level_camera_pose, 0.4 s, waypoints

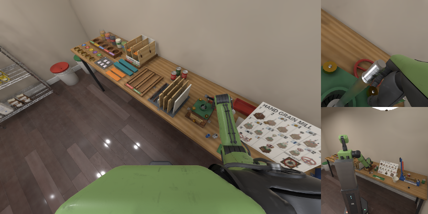R 395 673 431, 0 100 0, 67 0 75, 9, tips 13 30 124, 16 62 125, 7 45 69, -10 41 62. Base. Head 0 58. Camera 803, 0 85 53, 100 0 0
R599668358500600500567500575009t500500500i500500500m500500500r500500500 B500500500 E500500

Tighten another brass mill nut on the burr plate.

R599668358500600500567500574016t499495500i503506500m500500499
